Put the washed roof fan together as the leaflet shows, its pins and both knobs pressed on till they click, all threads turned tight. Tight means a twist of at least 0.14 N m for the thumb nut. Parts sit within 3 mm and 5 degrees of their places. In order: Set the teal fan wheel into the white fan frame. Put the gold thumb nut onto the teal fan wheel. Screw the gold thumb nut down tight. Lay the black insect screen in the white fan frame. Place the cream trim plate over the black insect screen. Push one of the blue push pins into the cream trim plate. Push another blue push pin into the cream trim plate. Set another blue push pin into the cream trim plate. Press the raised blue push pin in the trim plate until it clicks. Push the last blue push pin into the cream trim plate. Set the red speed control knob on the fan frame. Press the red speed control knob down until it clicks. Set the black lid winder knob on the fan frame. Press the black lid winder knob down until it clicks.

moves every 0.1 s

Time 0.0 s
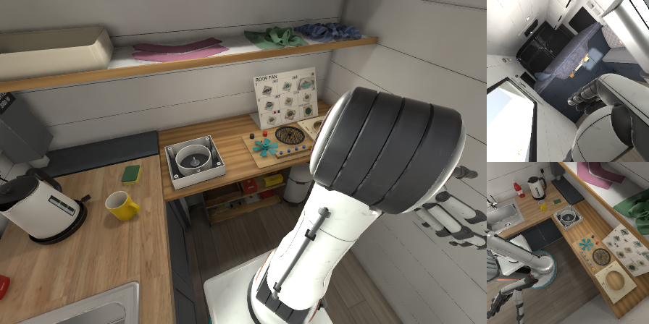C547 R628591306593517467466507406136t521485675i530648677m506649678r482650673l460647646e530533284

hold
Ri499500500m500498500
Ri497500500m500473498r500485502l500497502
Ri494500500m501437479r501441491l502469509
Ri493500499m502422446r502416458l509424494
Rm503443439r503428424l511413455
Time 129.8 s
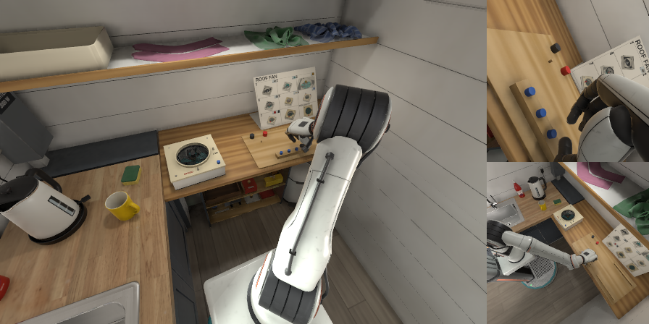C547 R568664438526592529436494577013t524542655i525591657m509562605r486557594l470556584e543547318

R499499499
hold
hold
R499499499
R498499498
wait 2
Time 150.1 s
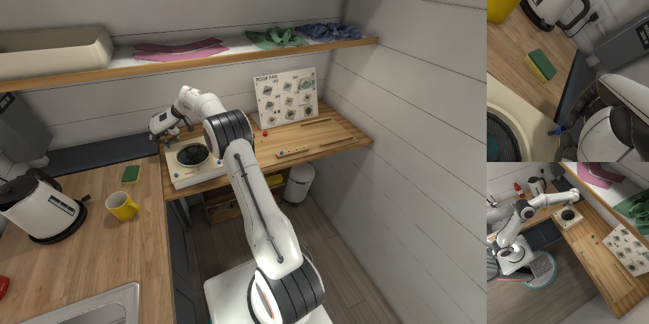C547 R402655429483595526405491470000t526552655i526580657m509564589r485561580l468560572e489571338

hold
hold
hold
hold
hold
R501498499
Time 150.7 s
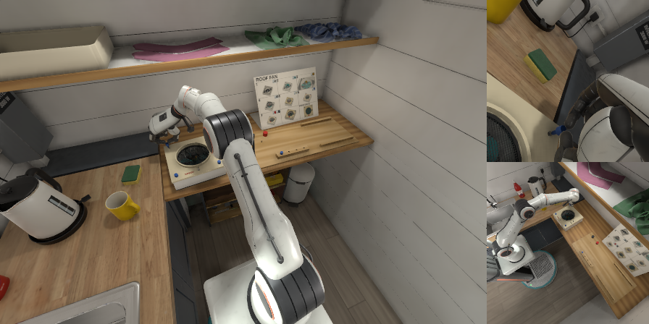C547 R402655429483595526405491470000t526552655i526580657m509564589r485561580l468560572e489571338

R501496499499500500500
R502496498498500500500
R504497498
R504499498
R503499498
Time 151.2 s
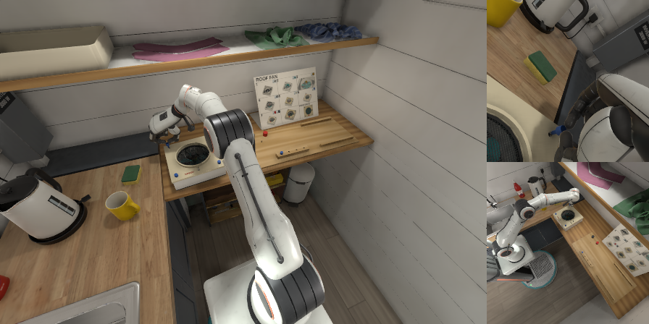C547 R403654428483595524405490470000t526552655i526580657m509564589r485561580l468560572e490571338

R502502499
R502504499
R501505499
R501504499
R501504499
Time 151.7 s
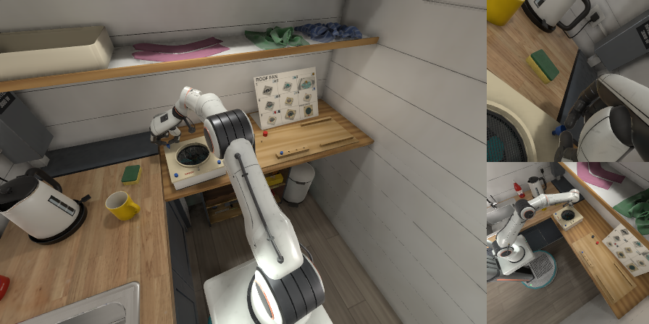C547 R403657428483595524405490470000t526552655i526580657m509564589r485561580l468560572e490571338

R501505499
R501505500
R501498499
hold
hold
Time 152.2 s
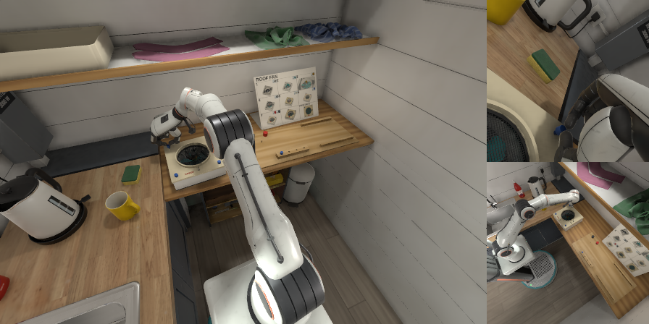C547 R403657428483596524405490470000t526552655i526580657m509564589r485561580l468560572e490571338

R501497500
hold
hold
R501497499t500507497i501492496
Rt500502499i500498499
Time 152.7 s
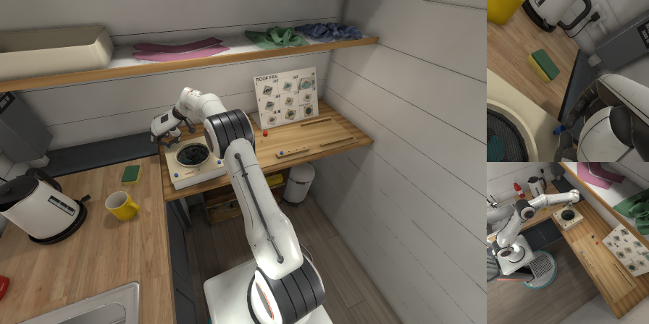C547 R403657428483595524405490470000t526552655i526580657m509564589r485561580l468560572e490571338

R501496499t500499500i500501500
R501496499t500498500i500502500
R501497499t500497500i500503500
Rt499495500i499506500m500499505r500498503l501498503
R501498499t499490500i499510500m500499508r500498504l501498505
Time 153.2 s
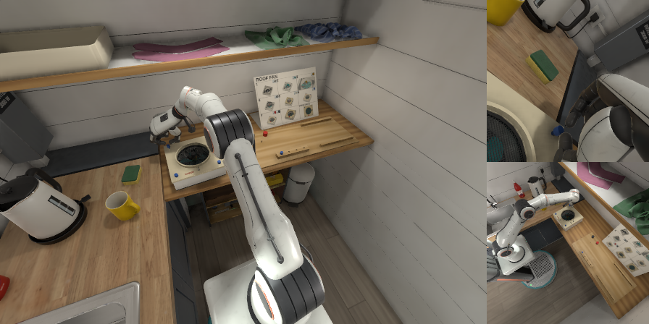C547 R403656428483595524405490470003t526549655i526583657m509564590r485561580l468559572e490571338

R501497499t499492499i499509499m500499508r500497509l501497508
R502496500m499500509r500500506l500499505
R504496500501501498500m499499508r500499504l501500504
R508497500501501496500i499500500r500500503l501500502
R510498500502501494500m500500503r500500503l501500502
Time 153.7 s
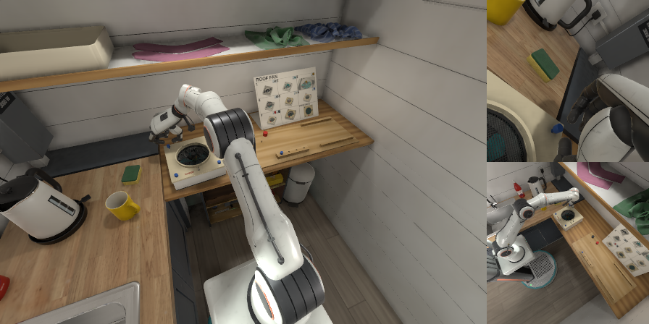C547 R405655429487596525404494471015t524541654i525592656m509562604r486558589l469557581e490570337

R511499501502502494500r500500503l500500502
R508499501501502496500m500500501r500500503l500500502
R505499500501501498500r500499502
Rm500500501r500499502l501499501
Rl501499501
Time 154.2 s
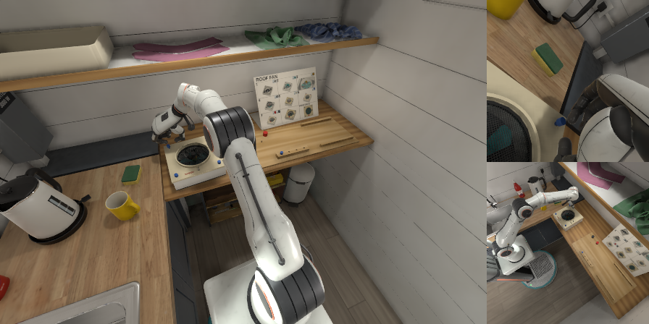C547 R408655429492596528404500473015t525541654i524592657m509562605r486558593l469556584e490568336

Rr500499501
Rl501500501
hold
R501500498
R501503497
R501504497
R501504498
R501506499
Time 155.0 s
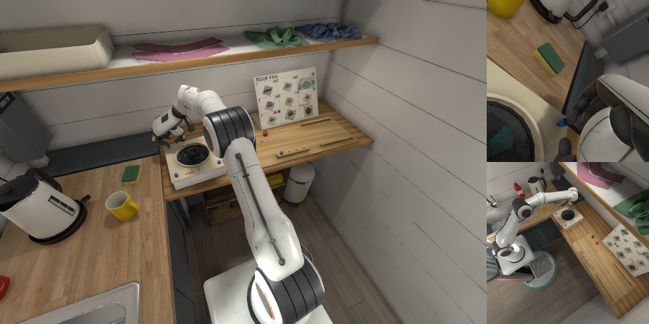C547 R408656429492596528404500473014t525541654i524592656m509562605r486557594l470556585e490568336

R501510499
R502513499
R502515499
R503519498i499502503
R503523498i499503505
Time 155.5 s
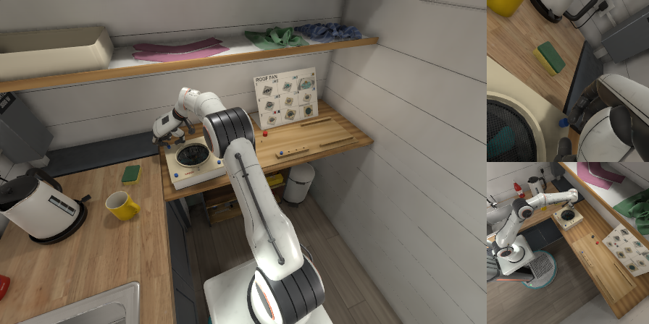C547 R407659429491596528404498474013t525541654i525589652m509562605r486557594l470556585e490569337

R504524498i499504506
R504523498i499505507
R504513498500499497500i498506508
R503504498i498508509
R502495498i498509509
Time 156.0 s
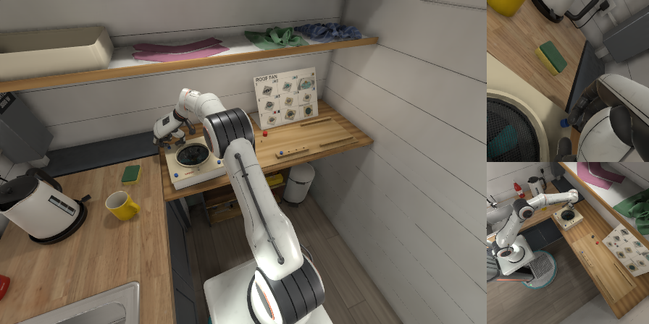C547 R408659429492596527404499473013t525541654i525588654m509562605r486557594l470556585e489569337

R502487499i498509508
R500486499i498508505
R500490499i500501500
R501496499i501496496
Ri501495495
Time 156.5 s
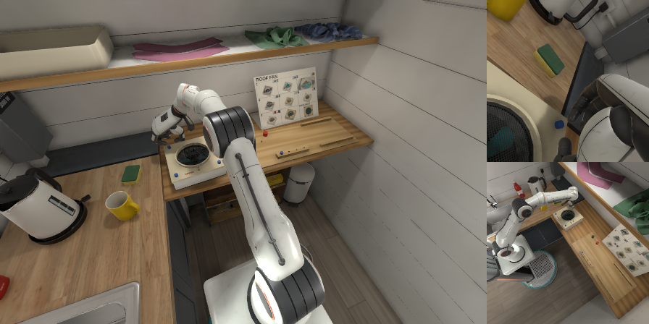C547 R408655429493596527404501473017t525541654i524596660m509562605r486557594l470556585e490568336

hold
Ri500498498
R503494499t499499500i500498499
R505484499500501500500t500501499i501496498m500500499r500500498l500500499
R516478499500503501500t500501501i500499500m500500501r500501500l500499500
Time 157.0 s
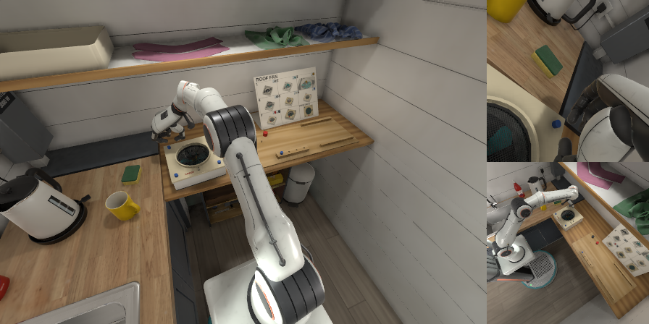C547 R410651428493596528403500474014t524541654i525591656m509562605r486557593l470556584e491566335

R534479499501505501500t500502500i500497499m500500499r500500499l500500499
R550485500501508500500t501506499i501494498m500500496r500501497l501501497
R561489500501510500500t500500501i500500501m500500501r500500501l501500500
R565494499501512500500t500499501i500502501m500500502r500500501
R566498499501513500500
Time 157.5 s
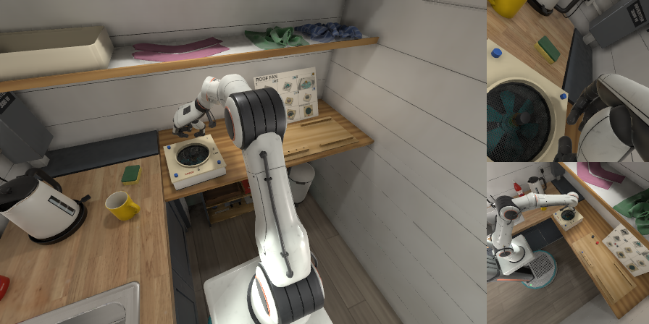C547 R439645429497595531400499492012t525543655i525591657m509561605r486557593l470555584e504552325

R564500499501514500500l500500501
R565501499501515500500
R564502499501515499500
R565503499501516499500
R564504499501516500500
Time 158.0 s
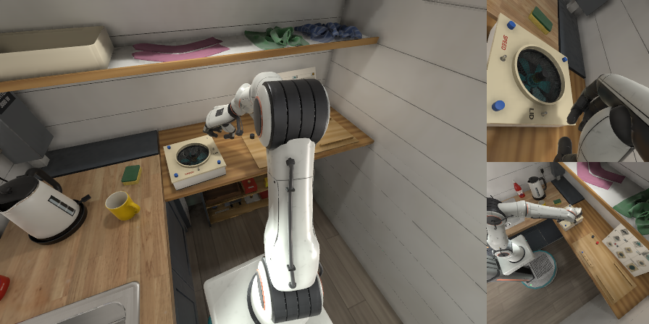C547 R474647429504594533402497520013t524542655i525591657m509562606r486557594l470555585e516542315

R564505499502517499500
R564507499502517499500
R564508499502516499500
R563508499501515499500
R564509499501515499500
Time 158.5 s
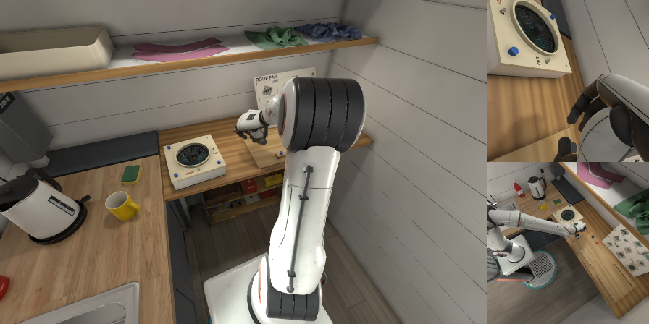C547 R509651430513593533412496548013t524542655i525591657m509562606r486557594l470555585e525539308

R563511499502515499500
R562513499502514499500
R560516499501512499500
R557519500501510499500
R546520500501508499500
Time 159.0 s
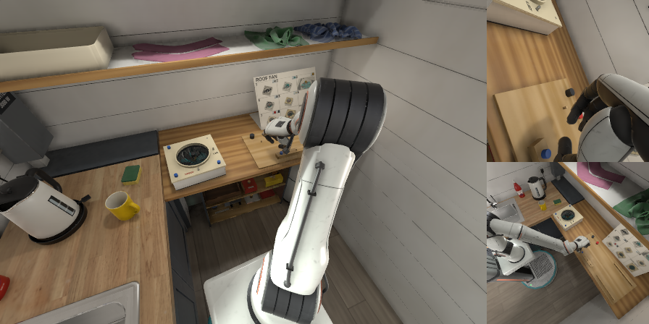C547 R541659430520593531425494566013t524542655i525591657m509562606r486557594l470555585e532540310

R530519500501505499500
R514514500
R504507500500501499500
hold
hold
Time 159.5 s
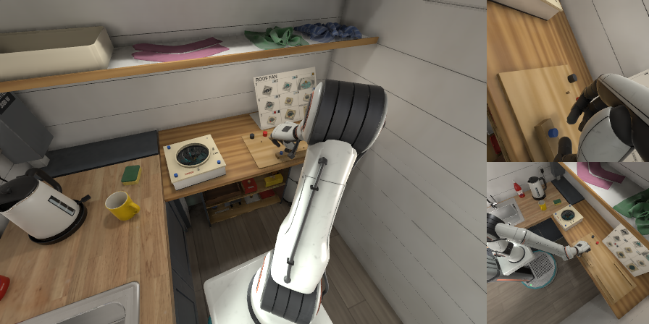C547 R547664430522593531428494569013t524542655i525591657m509562606r486557594l470555585e536542313

hold
hold
hold
R498499499
hold
hold
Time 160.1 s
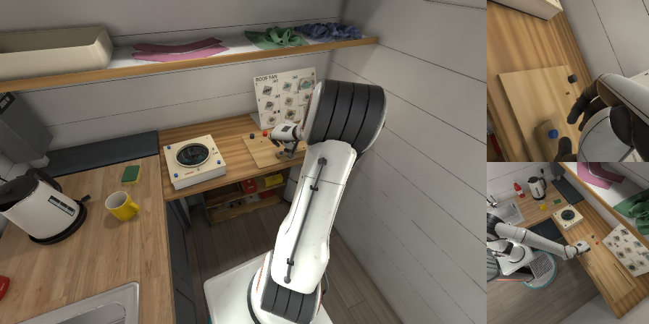C547 R547664430522593531428494569013t524542655i525591657m509562606r486557594l470555585e535542313

hold
R500507500t500502499i500499499
R501515501t500506498i500495498m500500497r500500498l500501498
R501518500t500503499i500498499m500500499r500499500l501500500
R501513499t500505499i500496499m500500497r500500497l500500498
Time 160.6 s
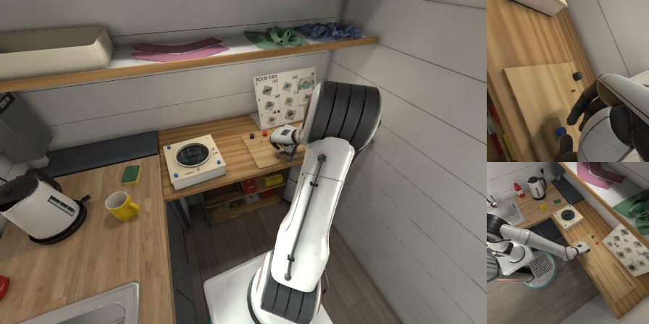C547 R547671430522593531428494569007t524546654i525588655m509561604r486557593l470556584e536544316

R500507498t500498501i500501501m500500502r500500501l500500501
Rl500500501
Rr500500502
hold
Rt500503500i500498500
Rt500506500i500495500
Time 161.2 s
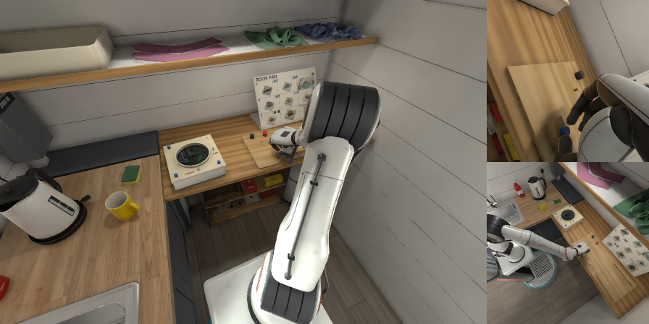C547 R547672430522593531428494569008t524546655i525589656m509561605r486557594l470555585e537545317

hold
Ri500495500
Rt500497500i501495500
Ri501495500
Rt500500499i500499499
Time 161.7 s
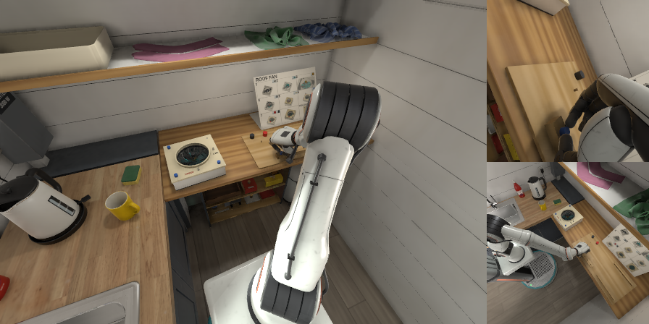C547 R547672430522593531428494569003t524547655i526582657m509561605r486557594l470555585e537545317

Rt501506497i501496497m500500496r500501496l501501497
R500500499t501510496i501493495m500499495r500500496l501501496
Rt501509496r500500496
R500497499t501509497i501492496m500500495r500500496l501501496
R499488500m500500495r500500496
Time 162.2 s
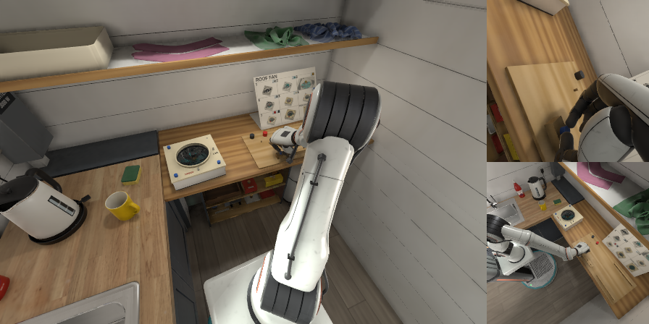C547 R547671430522593531428494569000t525550653i526581655m509561599r486557588l470557579e537545317

R497477500r500501496l501501497
R486471502501498500500t501509497i502491497m500500496r500501496l500501497
R473471504500496500500m500500496r500501496l500501497
R459475507500494500500
R448477509500492500500t500510496i501490495m500501497r499501496l500501497
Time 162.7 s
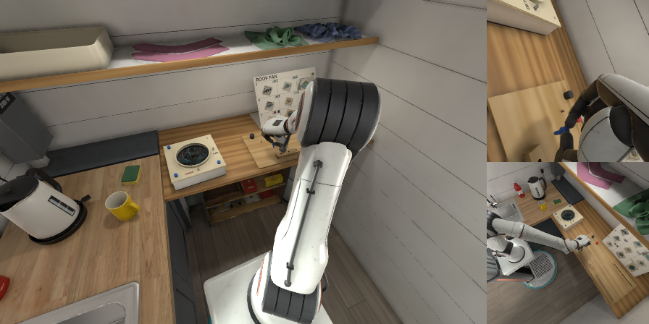C547 R533657433520592533423494564000t525551654i527581656m509561593r486558583l470558575e532541311

R443482510500491500500
R443484511500490500500
R442487510500490501500t502510496m500502498r500502499l500500499
R440488510500489501500
R441490510500488501500
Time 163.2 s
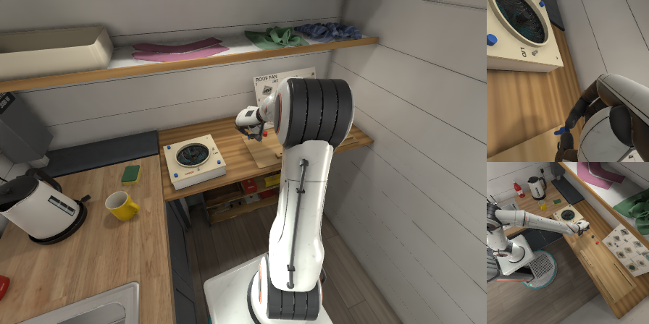C547 R501650439514592535413495548000t524551654i526581656m509564589r486560580l469559573e524541313

R441492511500488501500
R441494511501489501500
R440496510501489502500
R441498510501490502500
R442501510500490501500
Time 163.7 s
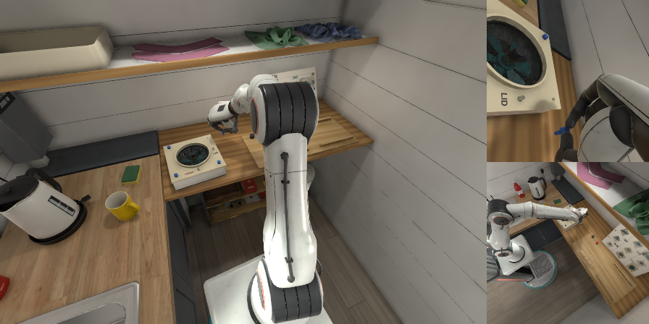C547 R469648444507593537405495530000t525551654i526581656m509564589r486560580l469559573e515546321

R443506510500491501500
R450510509501493501500
R466513506501496502500
R481514503501497502500
R494509501
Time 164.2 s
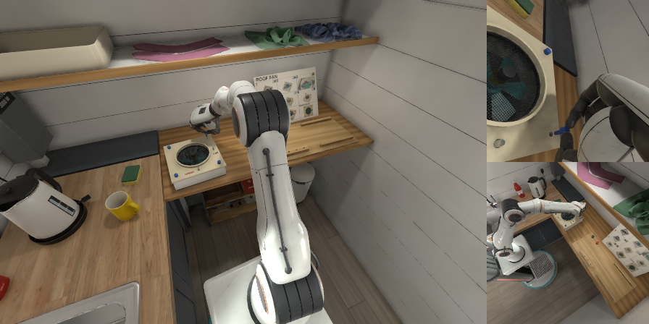C547 R448655448503593537402495520000t525551654i526581656m509564589r486560580l469559573e507555330

R500503500
hold
hold
R501499500
hold
R502500500500500501500
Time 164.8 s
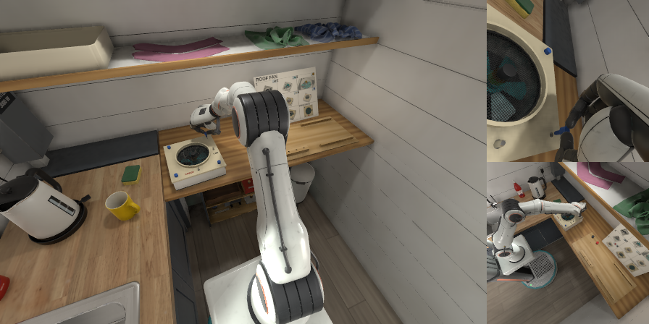C547 R448655448502593538402494520000t525551654i526581656m509564589r486560580l469559573e507555330

R503502500499500502500
R503504500498500502500
R502505500
R501505500
R500504499
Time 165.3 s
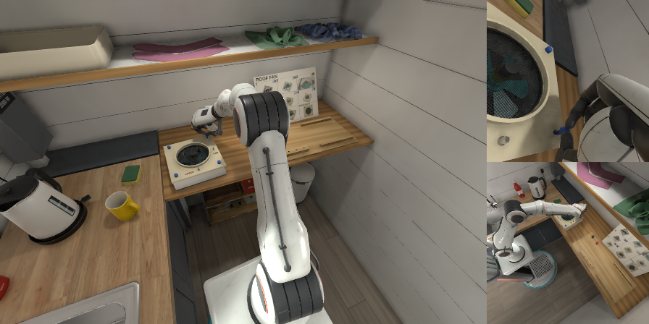C547 R449657448500593536402492521000t525551654i526581656m509564589r486560580l469559573e507556332

R500504499
R500505499
R501507499
hold
hold
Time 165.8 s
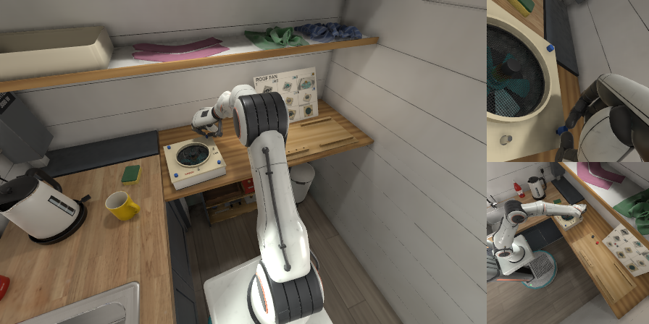C547 R449659449500593536402492521000t525551654i526581656m509564589r486560580l469559573e507557333

hold
R500506498t501512495i502489495
R500508497t502516492i503485492
R500510497i503484491
R500512498t502517492r499501499
